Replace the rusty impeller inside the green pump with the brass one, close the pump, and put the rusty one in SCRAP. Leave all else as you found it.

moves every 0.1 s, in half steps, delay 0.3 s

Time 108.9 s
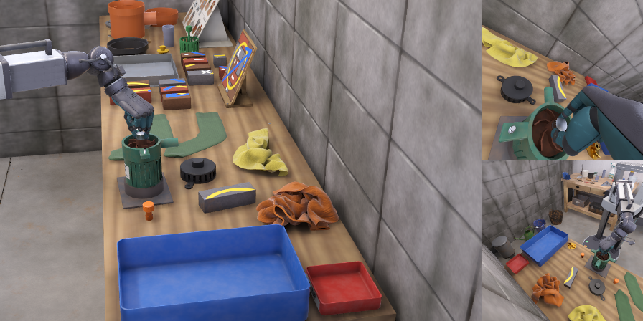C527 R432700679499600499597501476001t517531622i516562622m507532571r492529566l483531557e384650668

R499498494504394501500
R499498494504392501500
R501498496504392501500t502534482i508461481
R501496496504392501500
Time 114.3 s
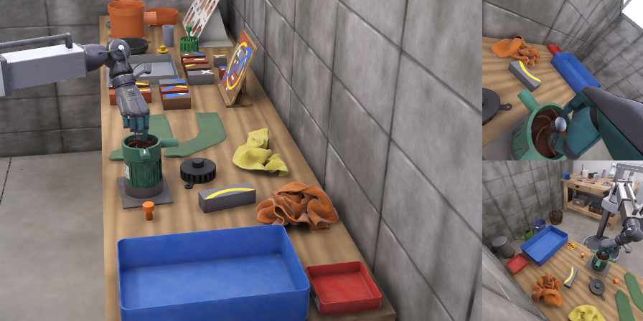C527 R431700678501600501541501409016t515523622i516571623m506537587r492531578l482533570e394650684

hold
hold
hold
Rt500501501i500497500
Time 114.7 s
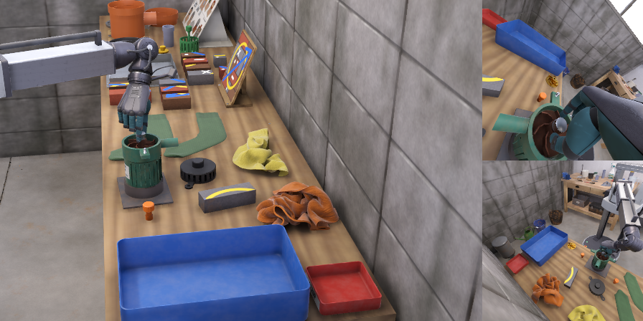C527 R432700678501600500483500402016t515523622i516571623m506537587r492531578l482533570e412650691

Rt500504500i500493499
R500500500500502500500t500508500
Rt500505500i500495500
Rt500504500i500503500
R503498497500496500500t500503499i500499500m500500499r500500499
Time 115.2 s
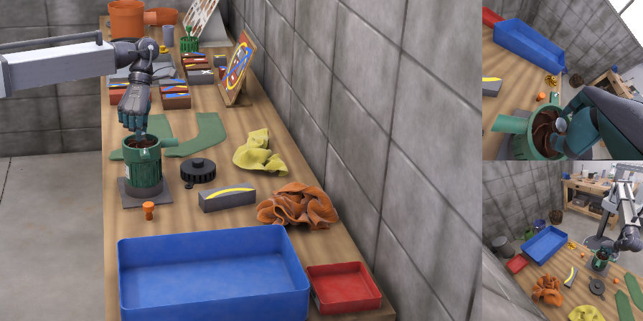C527 R432700678500600500483500402013t515524622i516568623m506537587r492531578l482533570e412650691

R503500497500474500500t501511496i501491498m500498496r500499496l501499497
R500500497500448500500t501516494i502485496m500498496l502499496
R500500497502420501500t501513495i502489497m500498496r500499496
R500500497502400501500t500514495i502488497m500498496r500499496l502500496
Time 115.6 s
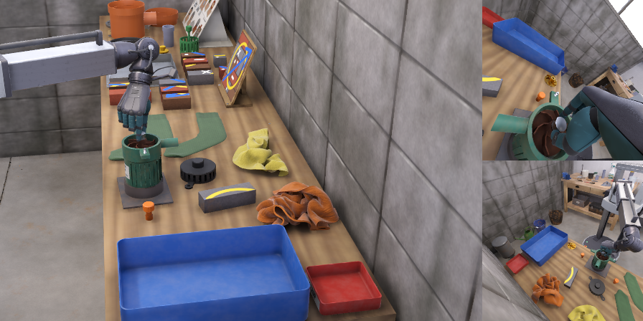C527 R432700678500600500483500401008t515528622i515567623m506537587r492531578l482533570e412650692

R500498497501390498500t500516495i502486497m500498496r500499496l501499496
R500498497501388498500t500517494i502485496m500499496r500499496l501499496
R501500496501388498500m500499496r500499496l501499496
R501500496501388498500m500499496r500499496l501500496
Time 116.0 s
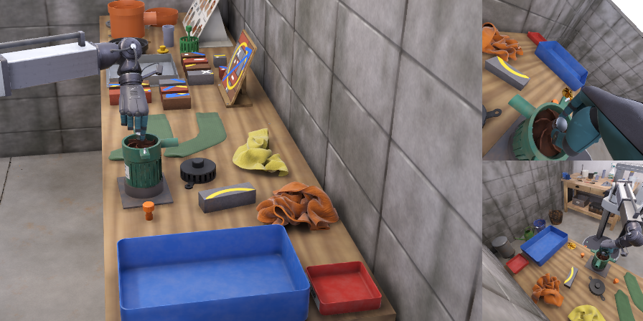C527 R432700679499600500536501407004t516530621i516564622m507534582r492530574l483532566e399650688

R500498497503386500500m500499496r500499496
R500500497503386500500m500499496r500499496l500500498
R501500496504388498500t499516494i503484496m500499496r500500496l500500498
R501498496504386498500
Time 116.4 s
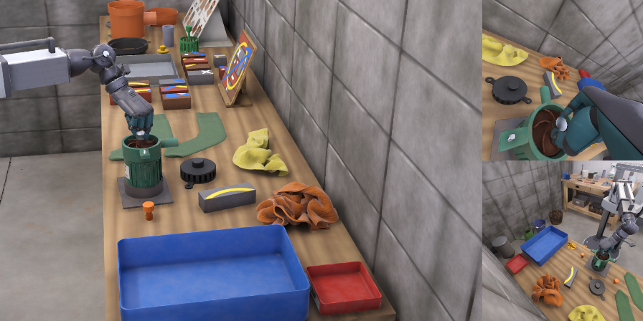C527 R432700679499600499593501463003t517530621i516564622m507533577r492529569l484530560e384649671

R503498497504388498500m500500497r500500497
R503498497504388501500
R501498498504388501500
R501498498504386501500
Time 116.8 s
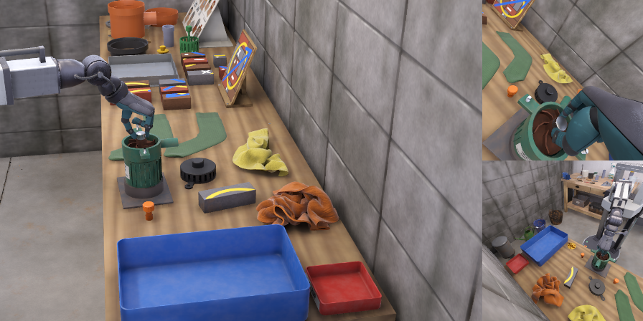C527 R431700678500600498590501544002t517531621i516565622m507532572r492528566l483531557e386649652

R503498497503386503500
R504498498502388501500
R501498498502386501500
R501498498503386503500
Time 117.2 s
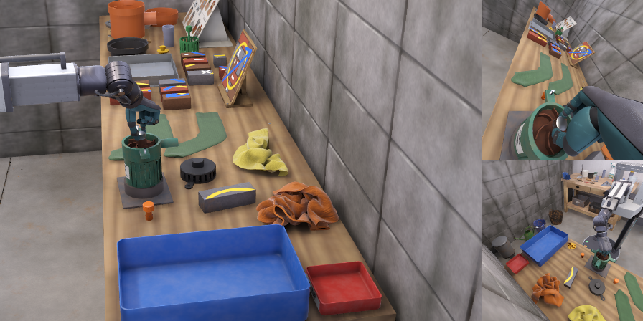C527 R431700678501600499528501596002t516531621i516565623m507532571r492528565l483531557e403650643

R501498498502388504500
R501498498500396503500
R501496498500434503500
R501496498500474503500
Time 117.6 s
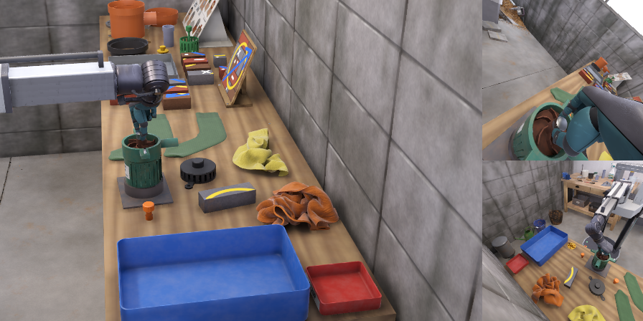C527 R431700678502600500448501586002t515531621i516565623m507532571r492528565l483531557e425650648

R500498497499494502500
hold
hold
Rt501512496i501487497
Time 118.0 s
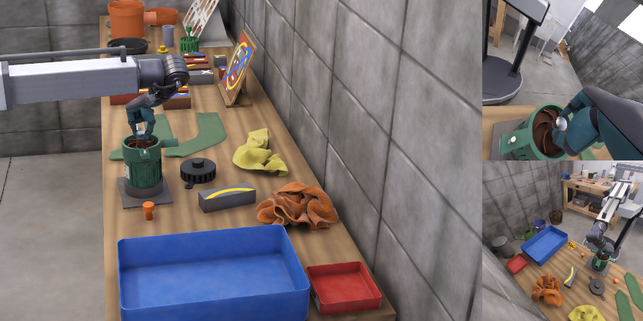C527 R432700678500600501414500550002t515531621i517565623m507532571r492528565l483531557e434650658

Rt500504499i500496499r500500499
Rt500499500i500501500r500500501
R501498498500504500500r499500500
R501498498500526500500r500500499
R501498498500552500500t500499500i500501500r500500499
R500498497500580500500t500498500i500502500
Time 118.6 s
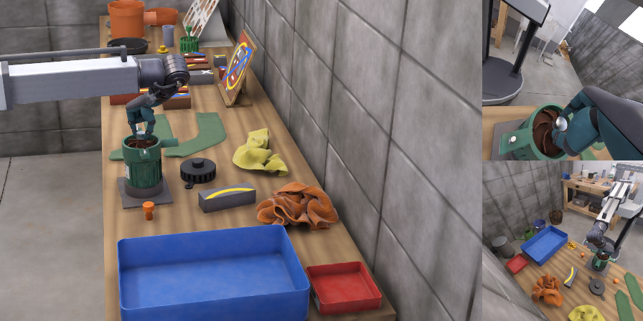C527 R431700678500600500413500550004t515530621i516566623m507532571r493528565l483531557e434650658

R500500497500600500500
R500500497500610500500t500498500m500500502r500500501l500500502
R500498500501612498500t500497500i500502500m500502506r500500503
R500500500500612497500t500497500i499502500m500501506r499502507l499501506
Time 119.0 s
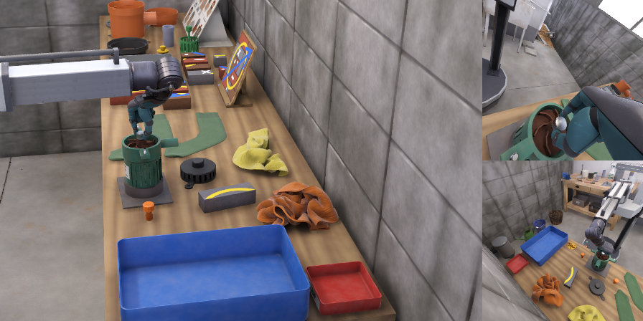C527 R432700678500600499436500577006t515528621i516568623m507532571r492528565l483531557e429650651

R500500497500612497500m500503511r499501506l500500508
R500500497498612499500i499501500r499502508l499501510
R500500497498612499500r500501503l500500505
R498500499500612497500t500499501m499501503r500501503l500500504
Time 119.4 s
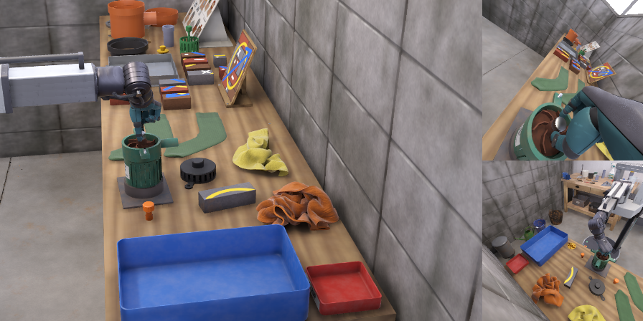C527 R432700679499600499513501599011t515525621i516570623m507533575r492528569l483531559e408649643

R498500499498610496500m499501503r500501502l500501502
R501500498497612497500l500501502
R503498500497612497500m500501502l500501502
R503498500497612497500l500501502
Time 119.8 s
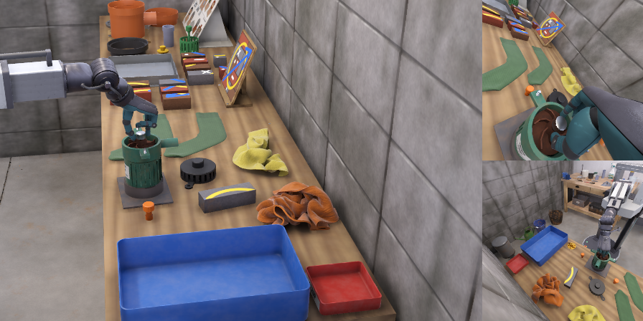C527 R431700678498600500582501557014t515524621i515571623m507535584r492530576l482531568e389649649

R503498497496612499500
R503500497497614500500
R503498500497612500500
R503498500496612502500
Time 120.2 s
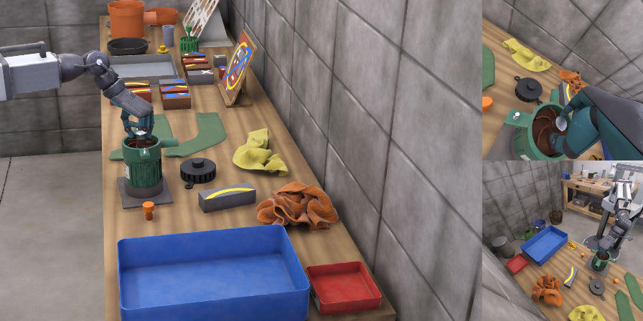C527 R431700678499600501598501479015t515524622i515571623m506536586r492531578l482532570e383649666

R501498498496612502500
R501500498496614502500
R503498500497606503500
R503498500497566503500
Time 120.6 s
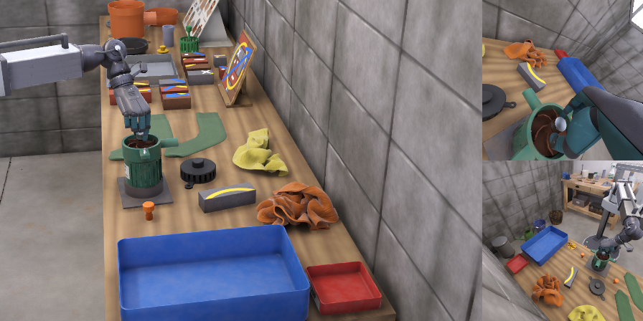C527 R431700678500600502551501414015t515524622i515571623m506536586r492531578l482532570e394649684

R501498498
hold
hold
Rt500502500i500501500
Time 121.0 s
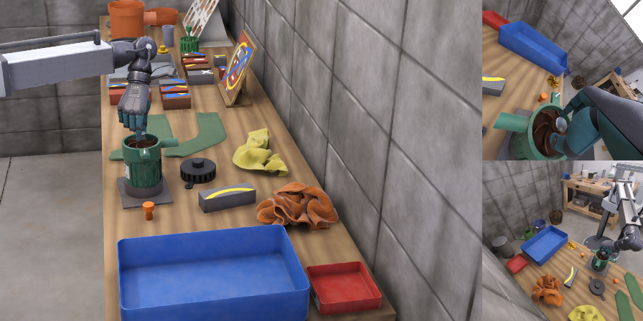C527 R432700678501600500484501401015t515524622i515571623m506536586r492531578l482532570e412649691

Rt500506500i500498500
Ri500494500
Rt500505500i500491500
Rt500505500i500495500
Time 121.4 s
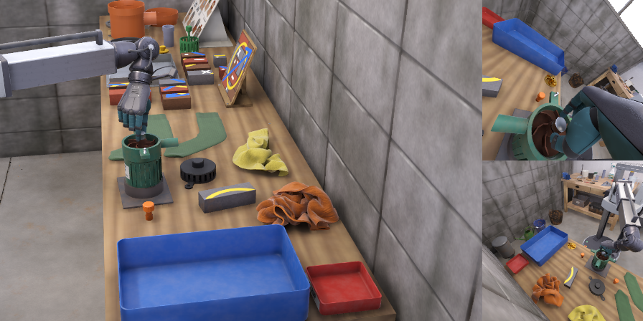C527 R431699678500600500482500402014t515525622i515571623m506536586r492531578l482532570e412649692

R501500498500496500500t500500499i500497500
R501500498500476500500t501507497i501495499m500500499r500500499l501500500
R500500497502450501500t502515495i502487497m500498496r500499496l501499497
R500500497502420501500t502520493i503481495l502499496
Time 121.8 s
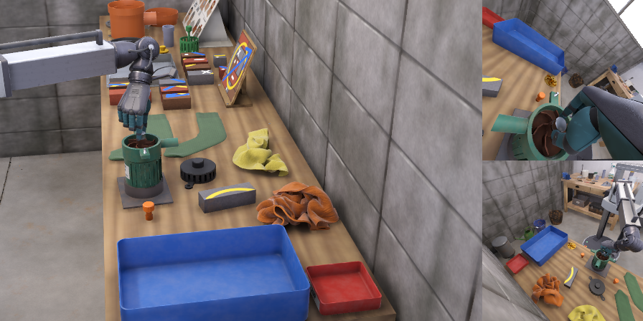C527 R432699678500600500483500402007t515529623i515565623m506536586r492531578l482532570e412649692

R500500497501398498500m500498496r500499496
R500498497501390498500t501519493m500498496r500499496l502500496
R500498497501388498500m500499496r500499496l501499496
R501500498501388498500m500499496r500499496l501499496
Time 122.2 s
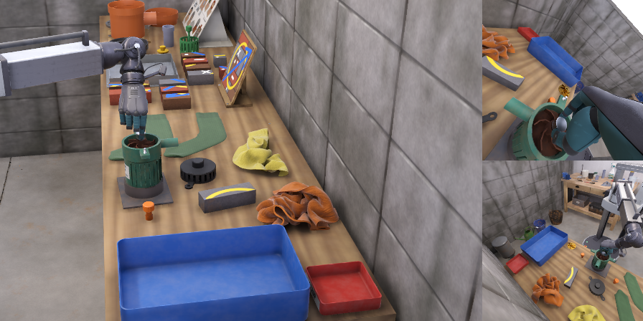C527 R432700678499600500527500404004t516530622i516564622m506535583r492530575l483531567e404649690

R500500497501388498500m501499496r500499496l501499496
R500498497503386500500m501499496r500499496
R500500497503388500500t500518493i503482495m500499496r500499496l501500498
R500500497504388498500m500499496r500499496l500501498
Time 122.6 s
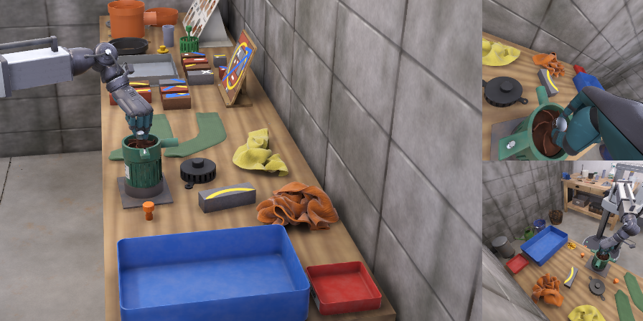C527 R431700679499600499589500454003t516531622i516564622m506533578r492529571l484530562e386649676

R500498497504388501500
R503498497504388501500m500500497r500500497l500501499
R503498497504388501500
R501498498504388501500
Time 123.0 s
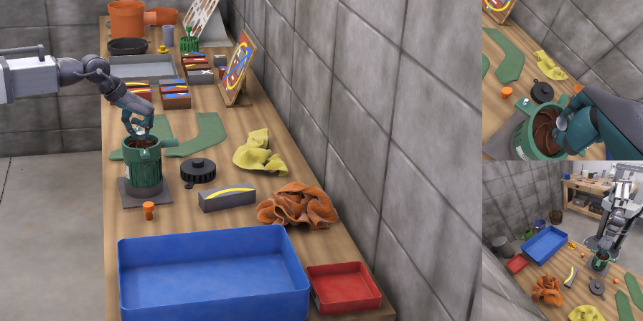C527 R431700679500600498594501535002t516532621i516565623m507532574r492528567l484530558e384649657

R501498498504388501500t501516494i503480495m500500498r500500497
R503498497503388503500
R503496497503386503500
R503496497503386503500
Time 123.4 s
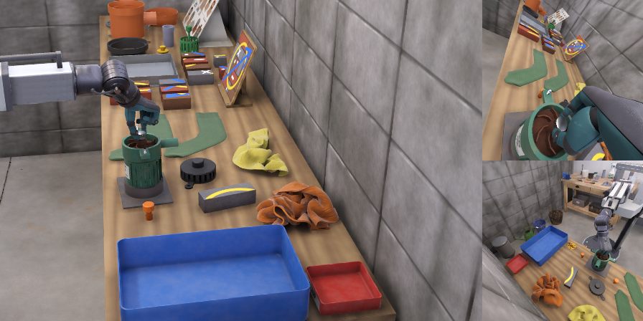C527 R431700678501600499538501592002t515532621i516565623m507532571r492528566l483531557e398649644

R503498497500388503500
R503498497500388503500
R503496497500394503500
R503496497500432503500
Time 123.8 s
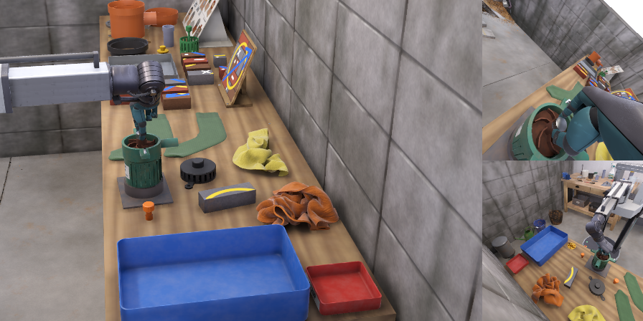C527 R431700679501600500458500591002t515531622i516563622m507532570r492528565l483531557e420650645

hold
Rt501519493i502483495r499501498
hold
Rt501514496i502487497l501500500
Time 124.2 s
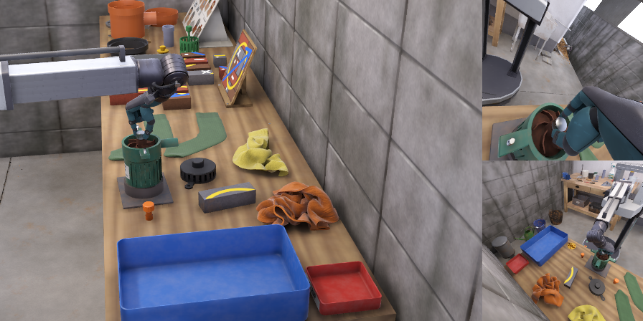C527 R431700679501600501414500550002t515530622i516563622m507532570r492528565l483531557e433650658

Rt501504499i501495499r500500499l501500500
Rt500499500i500499500r500499500l500500501
Rt500499500i500499500l500500501
R501498498499504502500t500499500i500499500
R501500498499524502500t500499500i500499500
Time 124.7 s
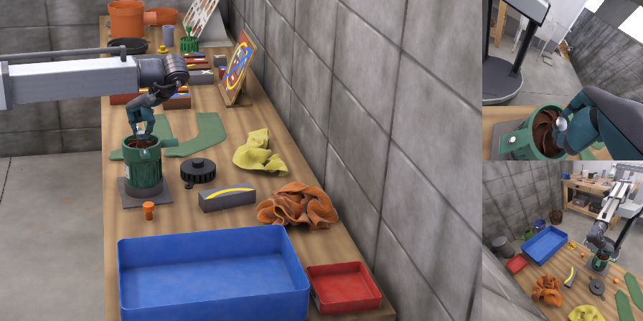C527 R431700678500600500414500550003t515530622i516565623m507532570r492529564l483531557e434650658

R501500498500550500500t500497499i500502500
R501498496500580500500t500493500i500507500m500500504r500500503l500500504
R500498497500600500500t500495500m500501507r500501506
R500500497500610500500m500500509r500501506l500501509
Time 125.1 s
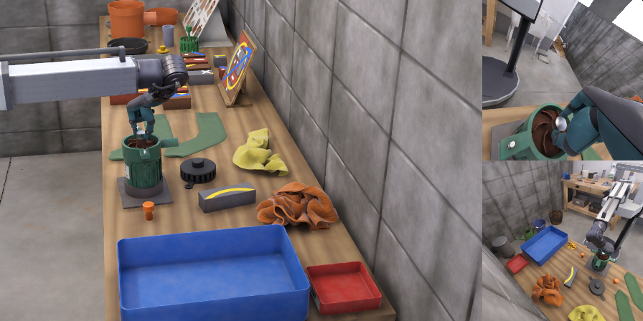C527 R432700679500600500420500561006t515529622i516566623m507532570r492528565l483531557e434650657

R498500499501612498500i499501500m499503510r499503507l500500505
R498500499500614497500m499502506r499501503l500501504
R500498497498612499500i499499499m499503506r500501503l500501502
R500500497498612499500i500499500m500501503r500501503l500501502
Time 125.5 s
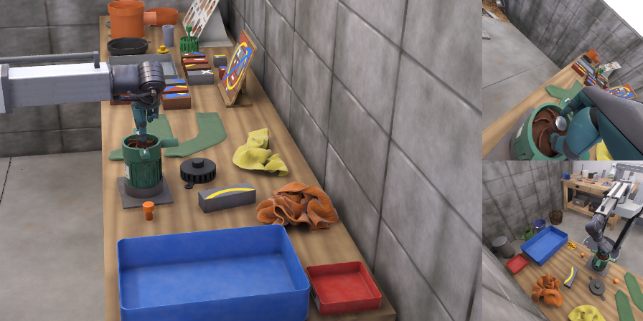C527 R432700678499600499482500598014t515523622i515573623m507533578r492529571l482531563e420649645

R500500497500612497500m500501503r500501503l500501502
R500500500500612497500m500501502r500501503l500501505
R500500500497612497500
R500500500497612497500l500500503
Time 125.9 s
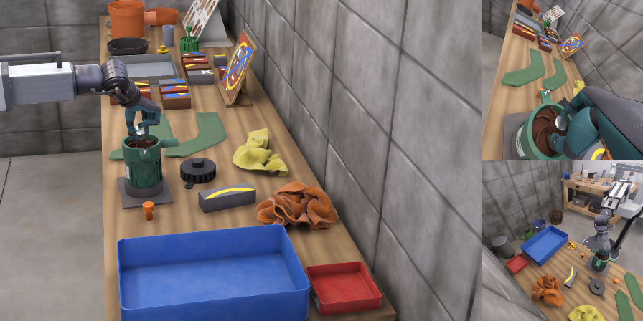C527 R431700678499600500561501580015t515523622i515572623m506536585r492530576l482532566e398649644

R501498498497612497500
R503498497497612497500
R504498498496612499500
R503500500496612499500
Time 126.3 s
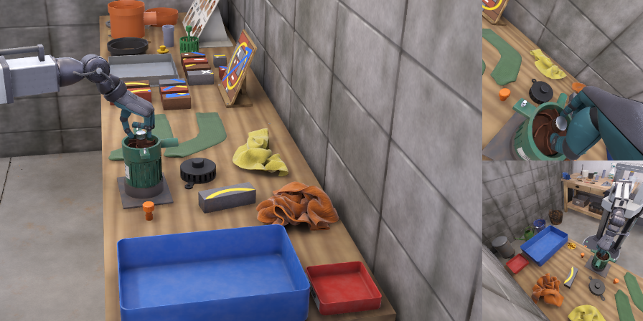C527 R431700678499600501600501510016t515523622i515572623m506536587r492531579l482532570e383649657

R501498498497614500500
R501498498497614500500
R500498500496612502500
R502500501497612503500
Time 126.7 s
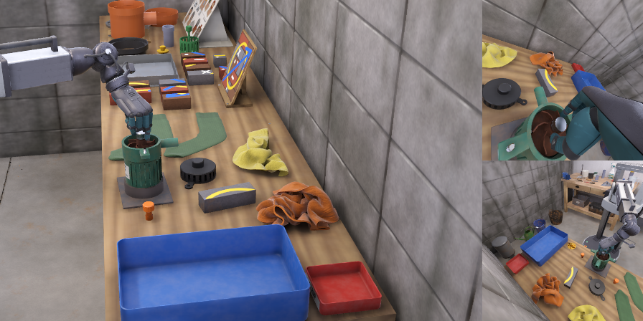C527 R431699678500600501575501433016t515523622i515572623m506536587r492531579l482532571e386649676

R503498500497604503500
R501498498497566503500
R501498498497524503500
hold
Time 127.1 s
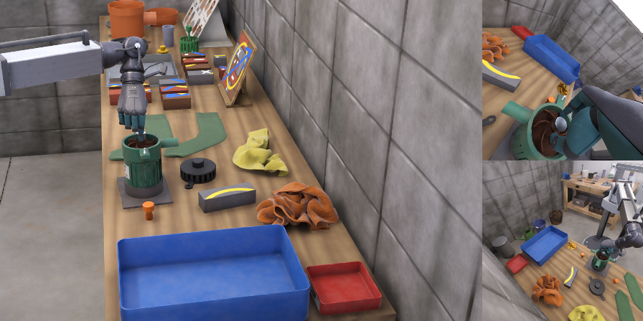C527 R432699678501600501502501400016t515523622i515572623m506536587r492531579l482532571e404649690

hold
Rt500501500i500494499
Rt500505500i501491499
R500500497502500501500t500508500i500493499
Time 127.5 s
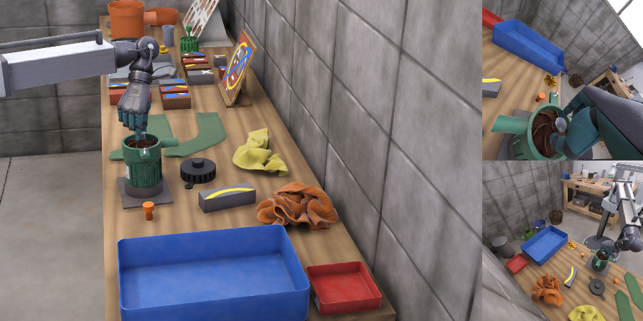C527 R432699678501600500482500402016t515523622i515572623m506536587r492531579l482532571e412649692

Rt500510500i500499500
Rt500502499r500500499
R501500498500496500500t501508497i501492498m500498497r500499496l501499497
R501500498500476500500t502514494i503483496m500498496
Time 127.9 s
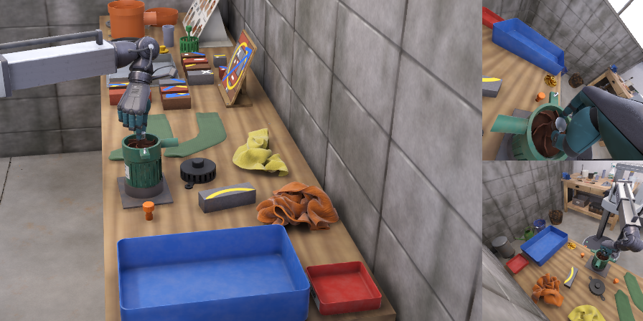C527 R431699678500600500482500402008t515528622i515565622m506536587r492531579l482532571e412649692

R501500498500450500500t502515494i503483495m500498496r500499496l502499496
R500500497500420500500t502516494i503482495m500498496r500499496l502500496
R501498496501398498500m500498496r500499496l502500496
R501498498501390498500t501516495m501499496r500499496l501499496
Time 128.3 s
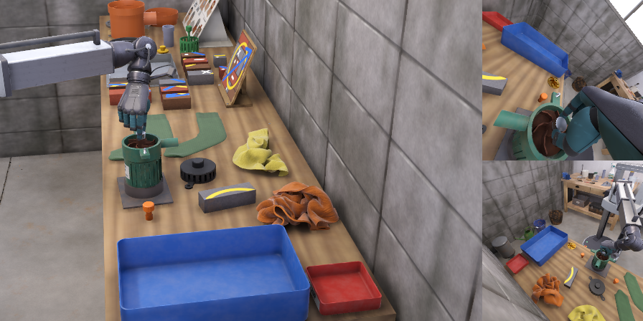C527 R432699679500600500494500400005t515530621i516564622m506535584r492530576l482531568e411649692

R501500498501388498500i502484496m501499496r500499496l501499496
R501500498503390500500m500499496r500499496l500499496
R500500497503388500500m500499496r500499496
R500500497503388500500i503483495m500499496r500499496l500500498
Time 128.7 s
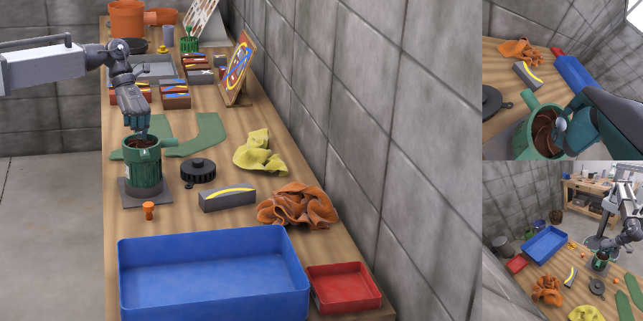C527 R432699678499600499563500422004t516530621i516563622m507533579r492529572l484531562e393649684

R500500497503388500500m500499496r500500496
R501500498503388500500
R501500498506388499500t499514495i503482495m500500497r500500497l500501499
R500498497504390501500
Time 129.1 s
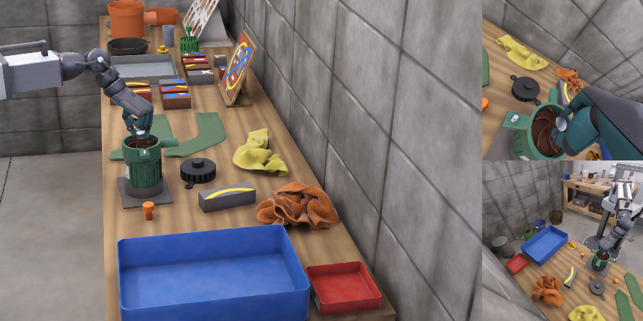C527 R431699678499600499600501494002t517531621i516564622m507532574r492528567l483530559e383649666

R500498497504388501500
R501498498504388501500m500501499r499501498
R501498498503386503500
R501498498503386503500
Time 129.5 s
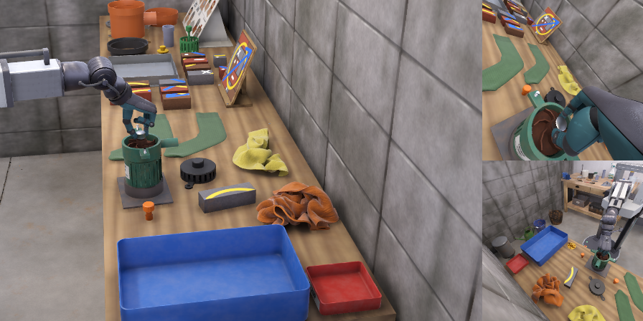C527 R431699678501600498572501569002t516531621i516565623m507532571r492528565l483531557e389649649

R501498498503388503500
R503498497502388504500
R501498496501388506500
R501498496499386504500
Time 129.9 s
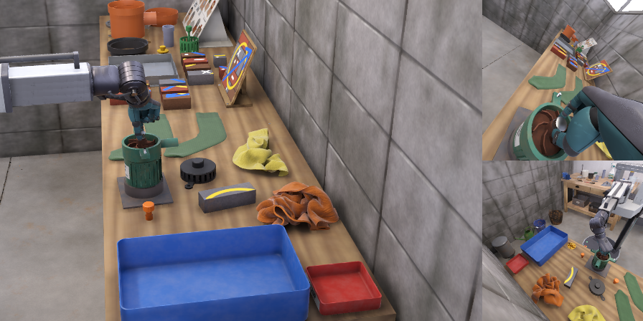C527 R431700679502600499498501600003t515531621i516564622m507533570r492529564l483531557e408649643

R503498497500394503500
R503498497500432503500
hold
hold
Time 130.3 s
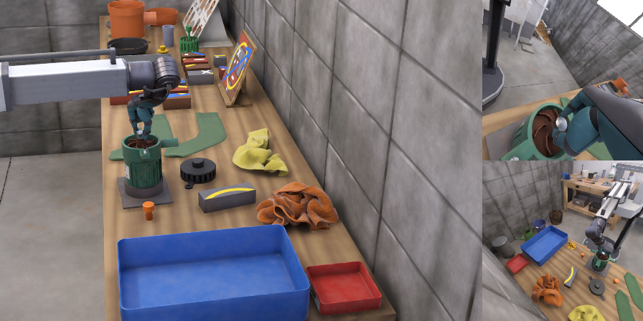C527 R431700678502600500425501566003t515531621i516564622m507533570r492529564l483531557e429649652

hold
Rt501507498i501491498r500500499
Rt501500500i499500500r500500499
R501498498499500502500t500499500i500501500r499500500
R501498498499504502500r499500500
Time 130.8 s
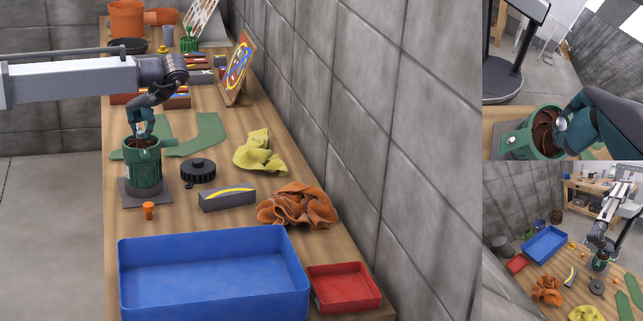C527 R431700679501600500413500550003t515530621i517564622m507533570r492529564l483531557e434649658

R501498498499526502500t500499500i501500500r500500499
R500498497500552500500t500499500r500500499
R500498497500578500500t500498500i500502500
R500500497500600500500
R501500498500610500500
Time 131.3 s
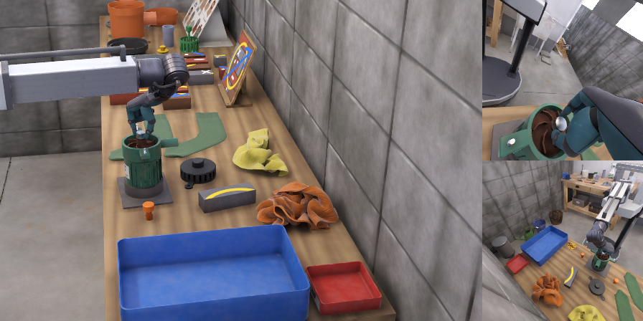C527 R432699679500600499418500557006t515529621i517567623m507533570r492529565l483531557e433649657

R500498497501612498500t500497500i499501500m500501505r500500503l500500502
R498498499501612498500i499502500m500501510l500500509
R498500499501612498500i499502500m500500510r500502509l500500506
R501500498498612499500i499502500m499502508l500501509
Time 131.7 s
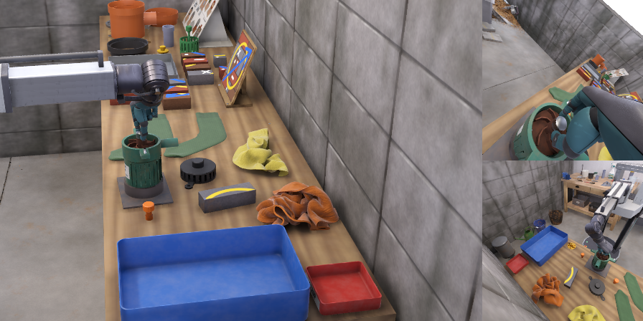C527 R432699678499600499472501596009t515527621i517568623m507533570r492529565l483531557e420649645

R500500497498614499500t500499501m499503505r500501505
R498500499500612497500m499503505r499501503l500501506
R500500500498612496500m500501503r499501503l500501502
R501498498497612497500m500501502l500501502
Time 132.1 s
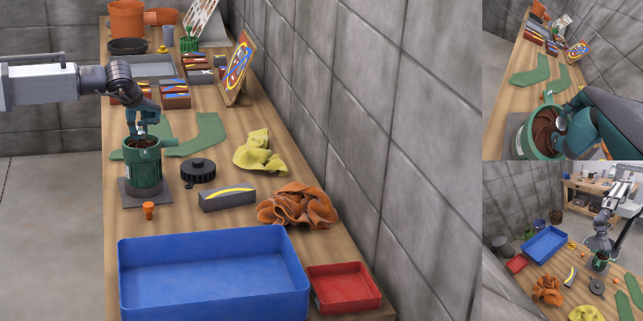C527 R432699678499600500552501586012t515525621i516571623m507533581r492530573l482531564e398649644

R501498498497612497500m500500502l500501502
R503500500497612497500
R503500500496614499500m500500501
R503498500497614500500
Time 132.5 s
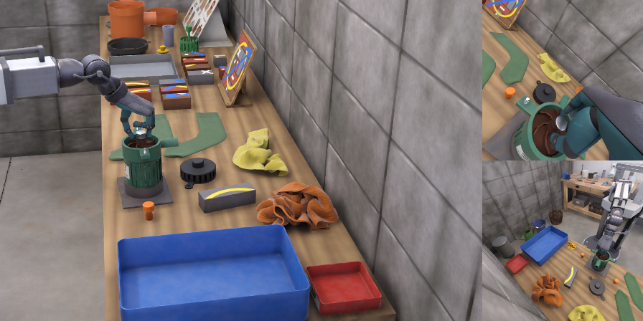C527 R431699678499600501598501520015t515524622i515571623m506536585r491531577l482532569e383649657

R501498498497612500500
R501498498496612502500
R501498498496614502500
R503498500497614503500
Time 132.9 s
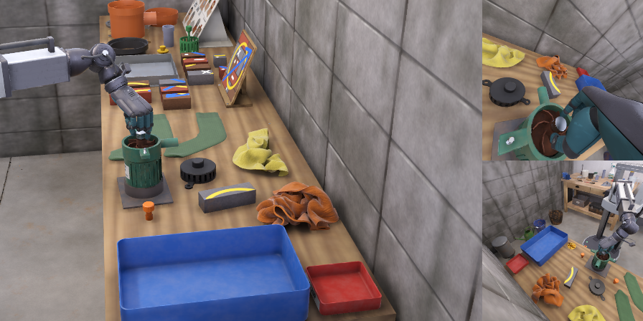C527 R431699678500600501581501441015t515524622i515571623m506536587r491532578l481532570e386649676

R503498500497604503500
R503498500497566503500
hold
hold
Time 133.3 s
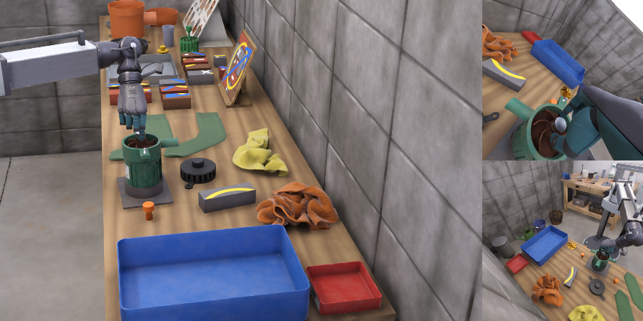C527 R431699678501600501511501401015t515524622i515571623m506536587r491532578l481532570e404649690

R498500499499500502500
hold
R501500498t500503500
Rt500506500i500497500
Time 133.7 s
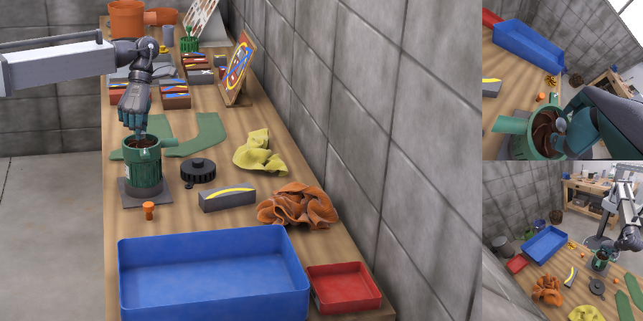C527 R432699678500600500482500402015t515524622i515571623m506536587r491532578l481532570e412649692

Ri500493500
Rt500505500i501491499
Rt500500499i500497500
Rt500502499i500501500
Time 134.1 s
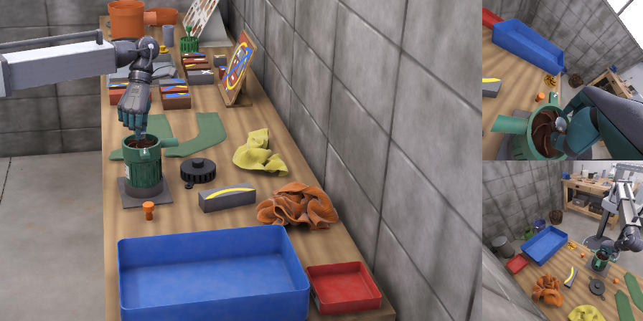C527 R431699678500600499482499402012t515526622i515571623m506536587r491532578l481532570e412649692

R501498498500496500500t501509497i501494499m500499498r500499498l501500499
R501498498500476500500t502517495i502486497m500498496r500499496l502499496
R500500497502448501500t502520493i503481495m500498496
R500500497503420500500m500498496r500499496l502499496
